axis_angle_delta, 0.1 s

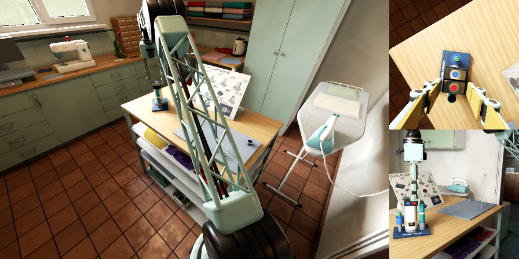R 941 -464 200, 1 -1 -100, -62 -79 0, 63. Camera 37 147 642, 52 -57 -64, -74 -67 0

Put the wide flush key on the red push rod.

position: 0.0 0.0 0.5; rotation: -0.96 -0.26 -0.12 0.1
